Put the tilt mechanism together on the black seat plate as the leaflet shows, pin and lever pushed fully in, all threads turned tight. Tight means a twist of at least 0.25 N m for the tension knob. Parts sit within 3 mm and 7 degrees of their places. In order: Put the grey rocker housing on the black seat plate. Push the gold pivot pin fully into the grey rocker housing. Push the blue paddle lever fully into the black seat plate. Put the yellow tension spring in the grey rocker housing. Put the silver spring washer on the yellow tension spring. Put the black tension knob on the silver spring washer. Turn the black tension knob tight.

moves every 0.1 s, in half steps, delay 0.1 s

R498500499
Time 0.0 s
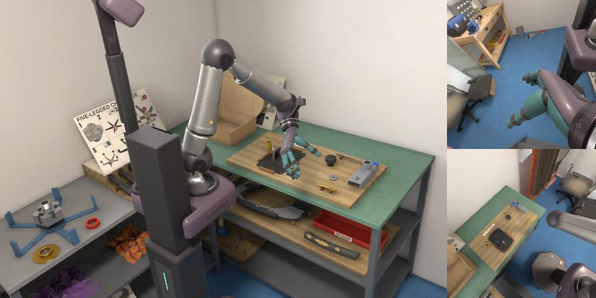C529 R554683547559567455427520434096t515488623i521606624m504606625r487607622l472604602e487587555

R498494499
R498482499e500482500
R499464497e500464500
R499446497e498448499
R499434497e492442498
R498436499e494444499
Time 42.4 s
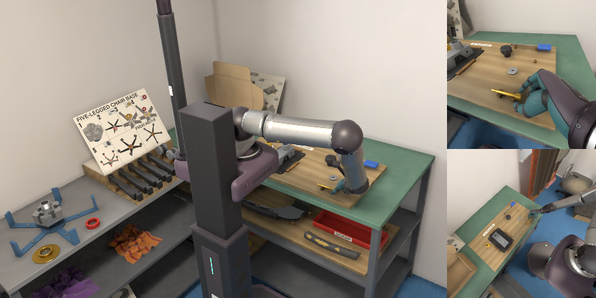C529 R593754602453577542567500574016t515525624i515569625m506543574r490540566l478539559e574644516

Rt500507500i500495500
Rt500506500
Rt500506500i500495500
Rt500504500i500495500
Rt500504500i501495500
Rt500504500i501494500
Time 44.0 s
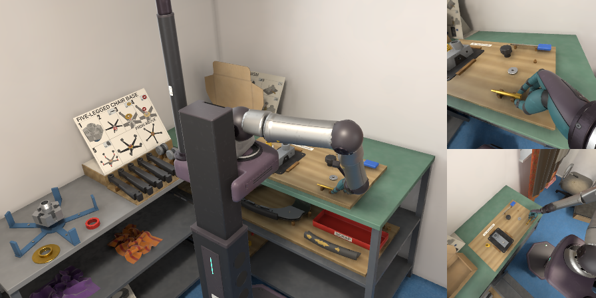C529 R593754602453577542567500574003t515534624i516559625m506544569r490540561l479539555e574644516

Rm500500497
Rt501504499i501496499m500500499r500501500
Rt500501500i499500500m500500502r500499501l500499501
Rt500498500i500502500m500500502
Rt500496500i499504500
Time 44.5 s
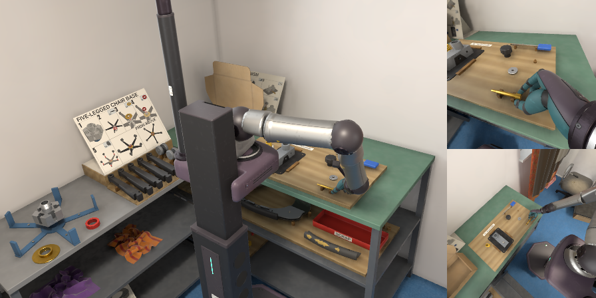C529 R593754602453577542567500574005t515532625i515561626m506544567r490540559l479540554e574644516

Rt500491500i499509500m500500502r500500502l501500502
Rm500499503l500500503
Rt500496500i500505500m500500505r500500502l500500503
Rm500499503r500500502l500500503
Rm500500502r500500502
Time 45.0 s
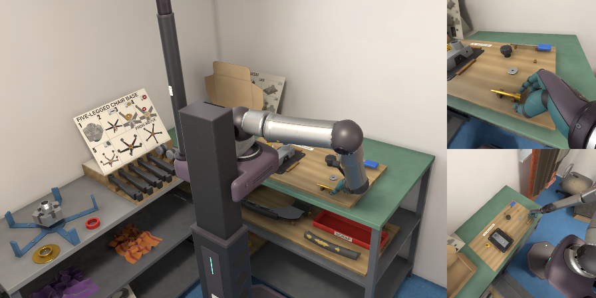C529 R593754602453577542567500574017t515524625i515570626m507543572r490540562l478539557e574644516

Rm500500502r500500502l500500502
Rr500500502
hold
Rr500500502
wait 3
R499498502501498498500
R499496502501496498500
hold
R497498501500498500500
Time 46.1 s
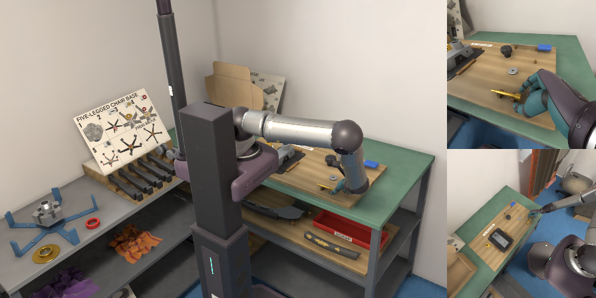C529 R593754602453577542566500575017t515524625i515570626m507543574r490540566l478539559e574644516

hold
hold
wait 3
Rt500506500i500493500
hold
Rt500506500i500493500
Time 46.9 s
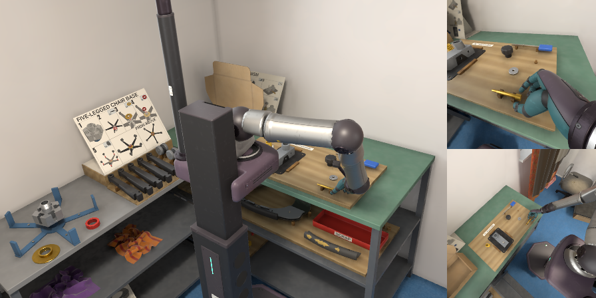C529 R593754603452577542566500575013t515527625i515566626m507543574r490540566l478539559e574643516

Rt500505500i501493500
Rt500505500i501493500
Rt500505500i501493500
Rt501504499i501494498
Rt501510496i502488495m500500498r500501498l501500498
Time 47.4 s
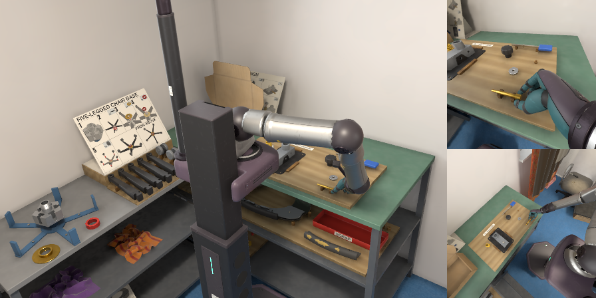C529 R593753603452577542566500575004t515532625i516559627m507543574r490540566l478539559e574643516

Rt502516494i503484493m500500497r500500497
Rt501518494i502484494m500500497l501501497
Rt501517494m500500497r500500497
Rm500500497r500500497l500500498
Rt502516495i503484494m500500497r500500497l500500498
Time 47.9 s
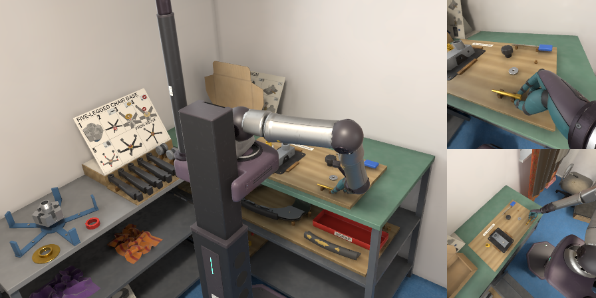C529 R593754603452577542566500575003t515533624i516558626m507543570r491540562l479540556e574643516

hold
Rm500500497r499500497l500501498
hold
R497494501m500500497r500501498l500501498
R496476507
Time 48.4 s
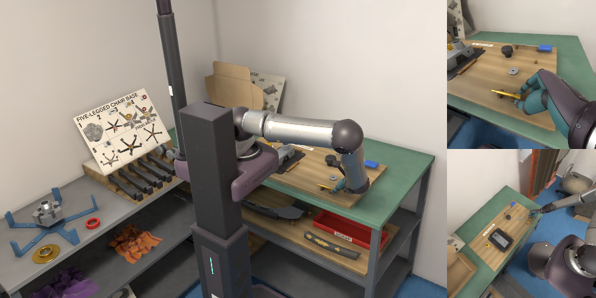C529 R593754603452577542566500575003t515533624i516558626m507544566r490540558l478541553e574643516

R493460517
R480460548502500501500m500501498r500501499l500501499
R466476584503500502500
R453492611503500504500
R451500624503502504500r499501499
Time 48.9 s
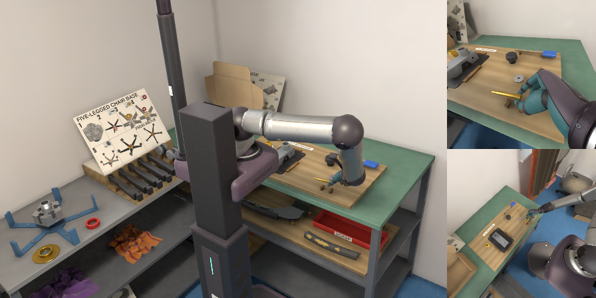C529 R590748611452577543566500575003t515533624i516558626m507545563r490541557l478542551e575640518

R449502627503502504500
R449502627504502505500
R449502627
R450504626503502502500
R449506618503502502500
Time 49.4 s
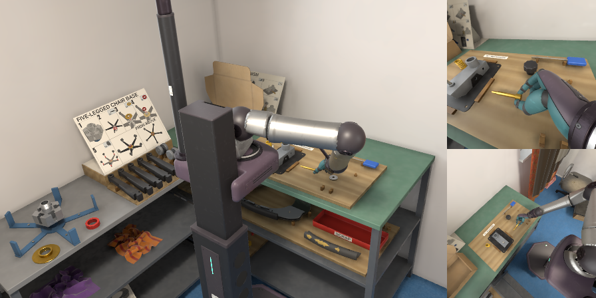C529 R580749637450574544566500575003t515533624i516558626m507545563r490542556l478542551e580651527

R451512608503502502500
R457520581
R462524555
R475520527
R487510511
